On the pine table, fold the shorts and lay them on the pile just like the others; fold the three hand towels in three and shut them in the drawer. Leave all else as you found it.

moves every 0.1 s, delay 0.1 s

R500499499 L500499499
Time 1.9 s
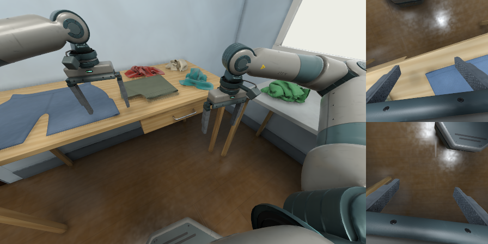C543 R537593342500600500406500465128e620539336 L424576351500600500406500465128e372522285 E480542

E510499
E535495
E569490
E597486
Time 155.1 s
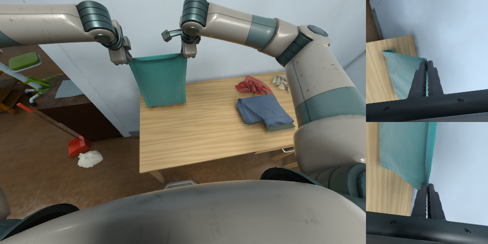C558 R500584402488574566488433573004e590549347 L436584390489575565487434574005e370525303 E491557

R508531465491500498500 L507530465491499498500
R508530465491500498500 L506530465491499499500
R508530465491500498500 L506530464491500499500e499508501
R508530464491501498500 L506530464491500499500
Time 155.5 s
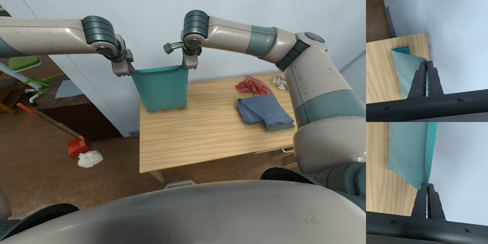C558 R501594392489580559486440579004e592553346 L437594381490581558486441579005e369529303 E491557

R508529464491501498500 L506529464492500499500
R507529464491500498500 L506528464492500499500
R507528465491500498500 L506528464491500499500
R507528465491500498500 L506527465491500498500
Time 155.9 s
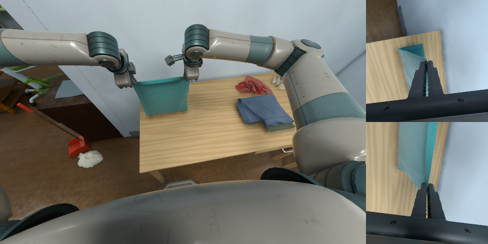C558 R503603381491585552485448584004e593558345 L439603370491585551486448584005e368531303 E491557

R508527465490500498500 L506527465491500498500
R508527464490500498500 L506526465491499499500
R507526465490500498500e503510498 L506526464490500499500
R507527464490500498500e504513497 L506526465490500499500
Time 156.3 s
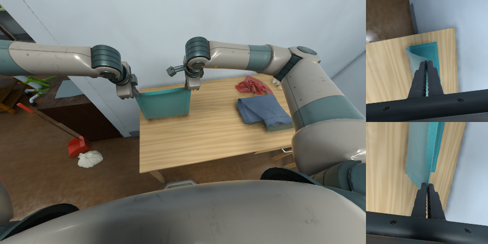C558 R505612371492590544484456588004e594562345 L441612360493590543484456589005e367535303 E491557

R507526465490501498500e503514497 L506526464490500499500
R507525464490501498500e502515497 L506525465490500498500
R507525464490501498500 L506525464490500499500
R507524464491500498500 L506524464491500498500
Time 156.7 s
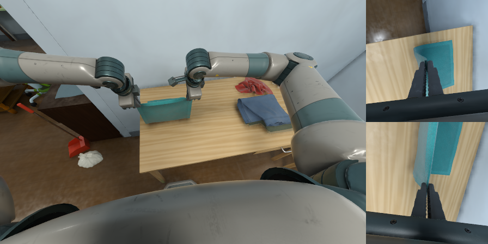C558 R507620361494594534484465592004e595566344 L443620349494594534484466593005e367539304 E491557

R507523464490500498500 L506523464491500499500
R507522464490500498500 L506522464491500499500e501512502
R507521464490500498500 L506521464490500499500e503511503
R507520464491500498500 L506520465490500498500e501511501
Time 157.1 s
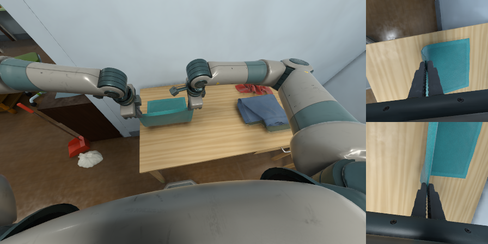C558 R509627350496597525484475595004e595571343 L445628338496597525484475595005e367544304 E491557

R507519465491500498500 L506519464490500498500
R507518465491500499500 L506518464491500499500
R506516465491500499500 L506516465492500499500
R506515465492500499500 L506515465493500499500
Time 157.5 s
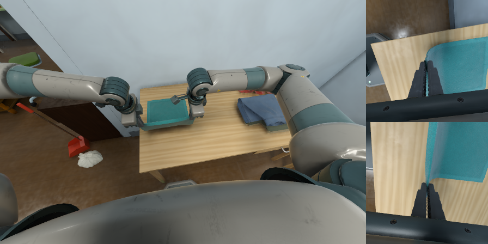C558 R511633339497599516483484597004e596575341 L447634328498599515483485597005e367547304 E491557

R506515465492500498500 L506514465493500499500
R506515465492500498500 L505514465493500499500
R506514465492500498500 L505514465492500499500
R507513465492500498500 L505514465492500499500
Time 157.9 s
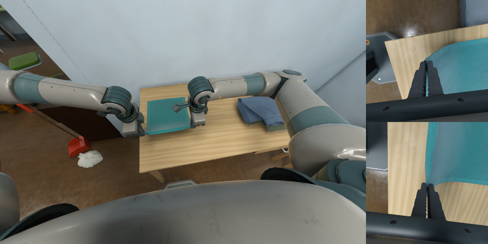C558 R513638329499600508483492598004e596580340 L449638317499600507483493598005e367551305 E491557

R507512465493500499500 L506513465492500499500
R507512465493500499500e501510495 L506512465493500499500e503511502
R507512465492500499500 L506511465493500499500
R506511465492500498500 L506510465493500499500
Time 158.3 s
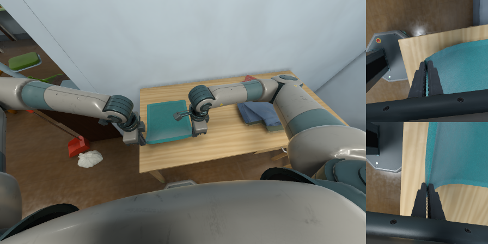C558 R514643318500600500483500599004e596584338 L450643307500600499483501599005e368556305 E491557

R506510465492500498500 L506510465492500499500
R506509465492500498500 L506510465492500499500
R506509465492500499500 L506509465492500499500
R506508465492500499500 L506508465493500499500
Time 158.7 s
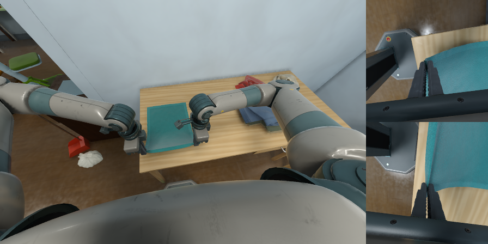C558 R516646308501600492483508598004e596588337 L452647297502600492483509598005e369560306 E491557

R506507466493500499500 L505506467493500499500
R505504475495500499500 L504504475
hold
hold
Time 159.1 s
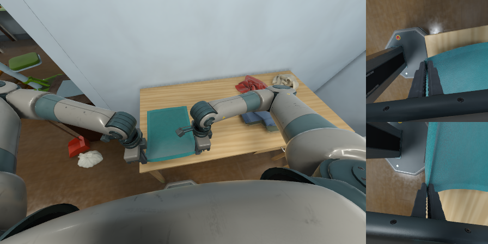C558 R518649298502599485483515597004e596593335 L454649287503599484483516597005e370564306 E491557

L500500497499500500500
hold
hold
L500499499
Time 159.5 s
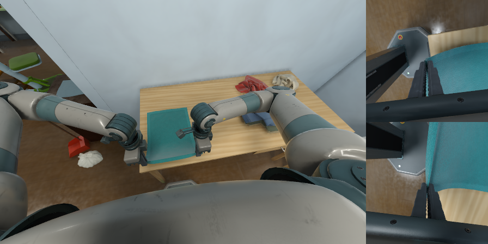C558 R518649297502599484483516597004e596593335 L454649285503599483483517597005e370565306 E491557

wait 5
R500499500 L500499500
R500500506498500499500 L499500506499500500500
R499501513497500499500 L499501512497500500500
R498503518495500499500 L498503518496500499500
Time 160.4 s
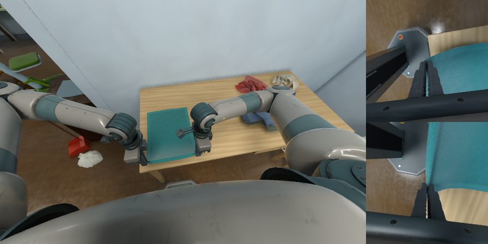C558 R518649297503599484483517597004e596593335 L454649286503598483483517597005e370565306 E491557

R498504522495500499500 L497504521495500499500
R498504522495500499500 L497504523495500499500
R497505523496500499500 L497504523496500499500
R497505523496500499500 L496505523496500499500
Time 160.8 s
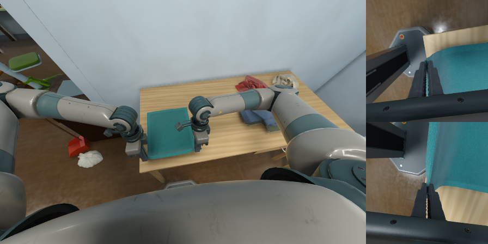C558 R517650303504598478484522596004e597591335 L453650292504597478483522596005e369564305 E491557

R497506524495500499500 L496506523495500499500
R497506524494500499500 L496506524494500499500e503497503
R497507525492500499500 L496507525493500499500
R496508525491500499500 L496508526492500499500
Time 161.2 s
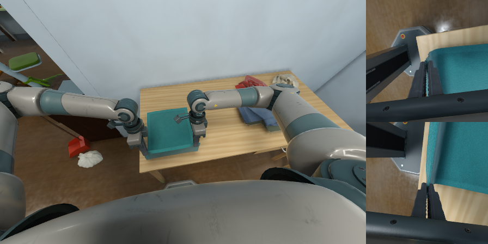C558 R516652311505596473484527595004e597591335 L452652300505596473484528595005e369563305 E491557

R496509525491500499500 L496509526491500499500
R496510526491500499500 L495510525491500499500
R496510525491500498500 L495510525491500499500
R496511525491500498500 L495511525491500498500
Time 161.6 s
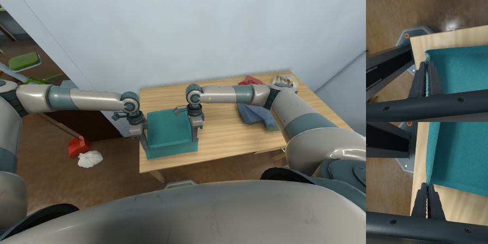C558 R515655319506593464484536592004e595591336 L451655308506593464484537592005e371564306 E491557

R496511523491500498500 L496512524491500498500
R497512523490500498500 L497512522490500498500
R497513521490500498500 L497512521490500499500
R497513520489500498500 L497513520490500499500
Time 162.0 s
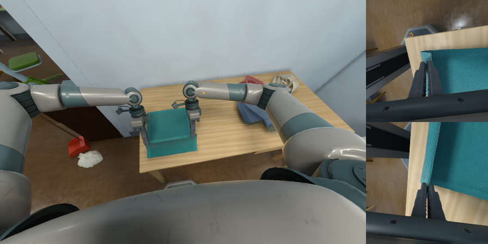C558 R513659327508589455485546588004e591592337 L449659315508588454485547587005e374568309 E491557

R497514519489500498500 L497514519490500499500
R498514518489500498500 L496515518490500498500
R498515517489500498500 L497515517489500498500
R498514515489500498500 L497514515489500498500
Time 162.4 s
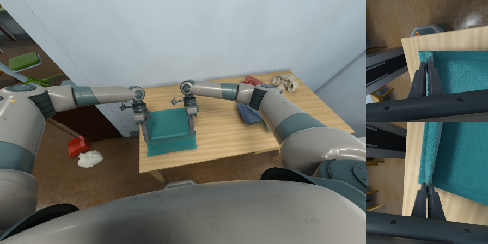C558 R512663333509582444486557581004e584594338 L448664322510582444486557581005e380573311 E491557

R498514513490500498500e468502506 L498514514489500498500
R498514512490499498500e467499506 L498514512490500499500
R499513511491499498500e467497506 L498513511491500499500
R499512510492500499500e467501505 L498513509492500499500
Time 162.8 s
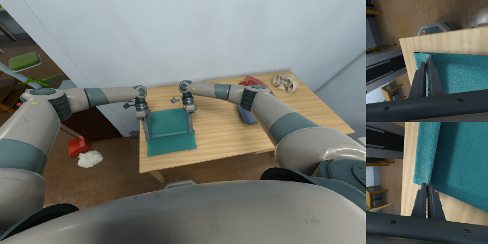C558 R512668338511575435488566574004e575596339 L447668327512575435487567574005e388580314 E491557

R499512509492500499500 L498512508492500499500
R499512507492500499500 L498512506492500499500
R499511505492500499500e464506501 L499511505493501499500
R500508503 L499508503495500499500
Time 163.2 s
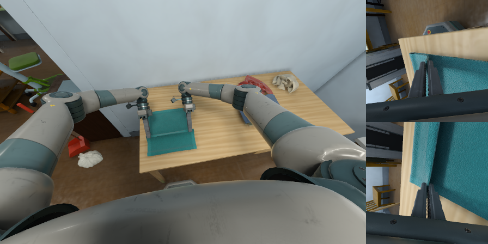C558 R511673341512568428488573567004e566596340 L447673330513568428488573567005e396585316 E491557

hold
L500501500499500500500
hold
L500499499
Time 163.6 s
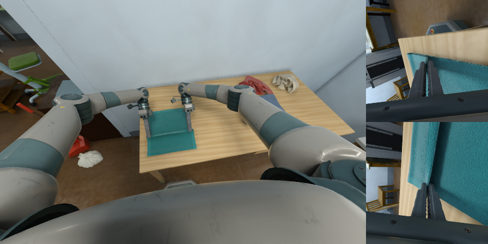C558 R511675342512565425489576564004e561597340 L447675331514564425489576564005e400588317 E491557

hold
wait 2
R502499499 L500499499
L501499500
R502499500
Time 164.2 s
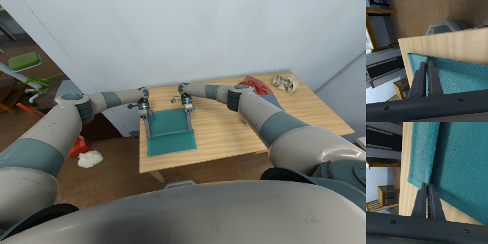C558 R511675342512565425489576564004e561597340 L447675331514564425489576564005e401588317 E491557

hold
hold
hold
hold
R501499498499499499520 L500499498500500500519
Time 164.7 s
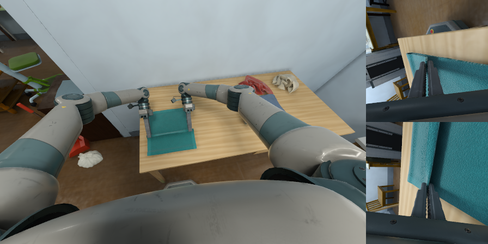C558 R511675343512565425489576564004e561597340 L447675331514564425489576564005e401588317 E491557

L500498498
R501498498
hold
hold
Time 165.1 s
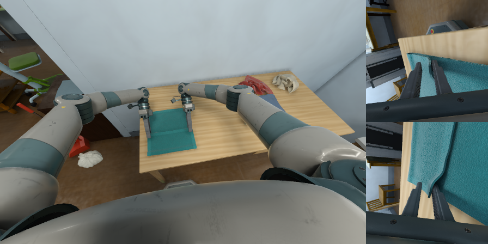C558 R511675342513564425489577563024e560597340 L447675331514564425489576563024e401588317 E491557

hold
R500499501502500501500 L500499501502500501500
R499499505506500501500 L499499505505500501500e499493502
R498499509510500502500 L498499509510500502500e493487503
R498500512514501503500 L498500512514500502500
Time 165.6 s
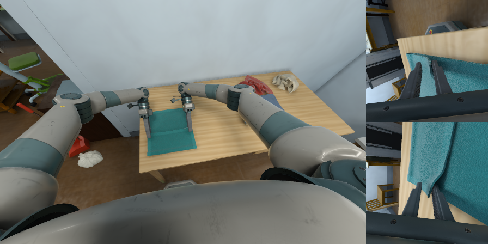C558 R511675343513567427488575566024e561596340 L447675332513566426488575565024e400588317 E491557

R498501514518500503500 L498501514518500503500
R498502516520500503500 L498502516520500504500
R497502517522500504500 L497502518522500504500
R497503519522500504500 L497503519522500504500
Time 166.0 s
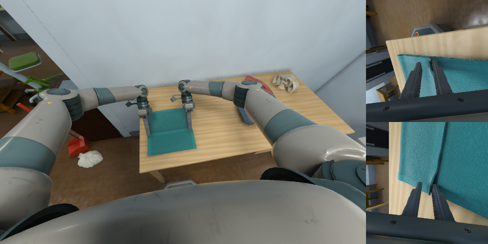C558 R510675348511579440486561578024e568593342 L446675337510579440486561578024e395582317 E491557

R496503521522500504500 L497503521523500503500
R496502523522500504500 L496502522522500503500e484483496
R495500524522500504503 L496500524522500503500e486482497
R495496526521500504500 L496495527521500503500
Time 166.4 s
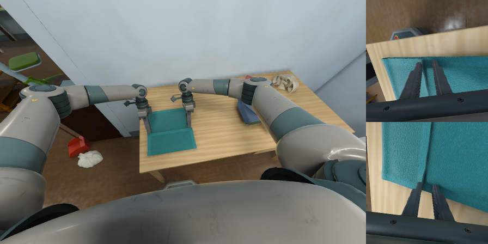C558 R509677355508592461484540590024e575589342 L445677343507592460484540590024e388576315 E491557

R495491529520500504503 L496491530520500503505
R495485533518501504500 L495485533518500503500
R494482537516500503506 L494482537516500503507
R493481541513500503500 L493481542514500502500
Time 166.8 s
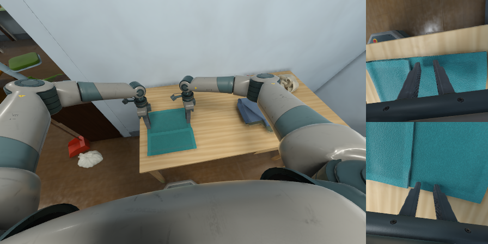C558 R507674364504598481483520597036e580585343 L443674353503598480483520597035e384571315 E491557

R492483545511500502506 L493484544511500502507e508489507
R492488546 L492488546508500501500e514494510
R492492545506500501504 L493492546505500501503e519499511
R493497543 L493497543504500501500e521504511
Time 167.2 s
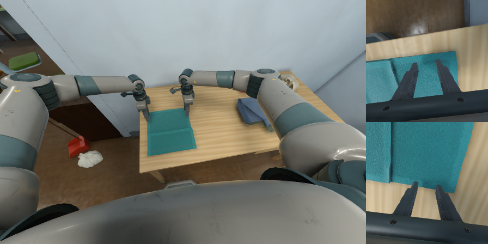C558 R505670378502600491483509598046e578581345 L441670367502600492483509598045e385566316 E491557

R494501538504500501500 L494501538e521507509
R495504532 L495504531e521509509
R497504523502500500500 L496504523502500500500e517508507
R498503513
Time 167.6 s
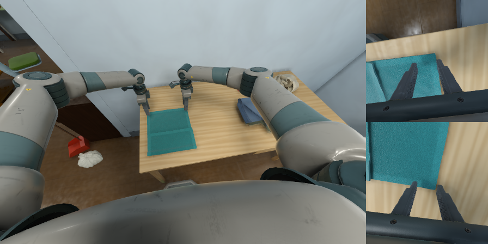C558 R503670390501600494483506598046e571580346 L439670379501600494483506598045e391567319 E491557

R499501506501500500503 L499501506501500500503
hold
hold
hold
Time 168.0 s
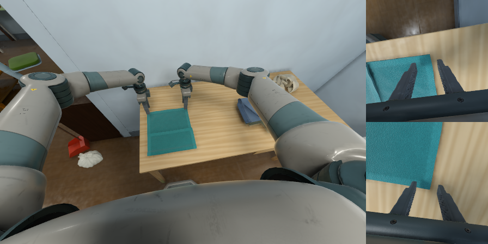C558 R503671393501600495483505598049e568581346 L438671381501600495483506598048e393568320 E491557

hold
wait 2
R500508497 L501508498501500500500
R501517497501500500500 L502516498
R501522497 L502521498
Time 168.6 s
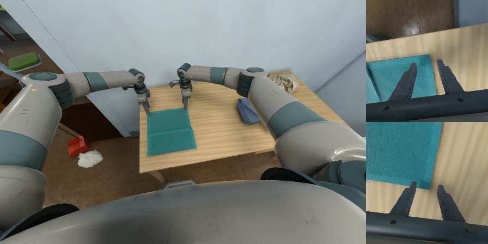C558 R502672393501600495483505598049e568581346 L438672381501600495483505598048e393569320 E491557

R501520498 L502520499
R500515499 L501516499501500500500
R500512499 L501512499
R501509499 L501509498
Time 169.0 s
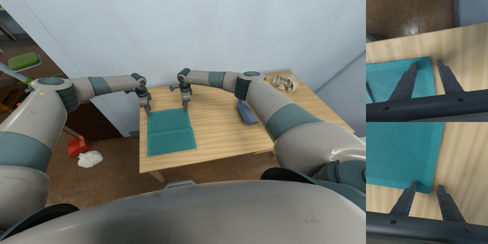C558 R502678392501600496483504598049e567584345 L439678381501600496483505598048e395573320 E491557

R501506498500500500494 L500506498500500500495
L500503498
R501502497500500500495 L500502497500500500495
R501502496 L501502496
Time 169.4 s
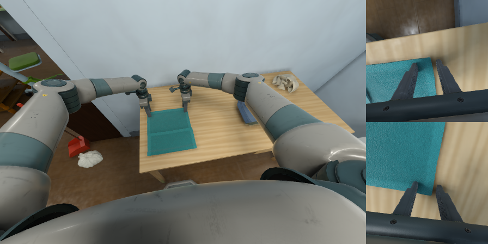C558 R503680392501600495483505598039e566586345 L439680381501600495483505598039e396575320 E491557

R501501496499500500496 L501501496499500500496
R501501495 L501501495
R501501495499500500494 L501501495499500500494
R501501494 L501501494499500500500
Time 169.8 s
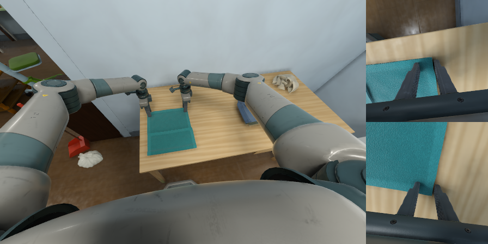C558 R503680391501600494483506598028e566586345 L439680380501600495483506598028e396575320 E491557

R501501495499500499496 L501501495499500500496
R501501494498500499500 L501501494498500500500
R501502495498500499495 L501501494498500500495
R501501494497500500500 L501501494497500500500
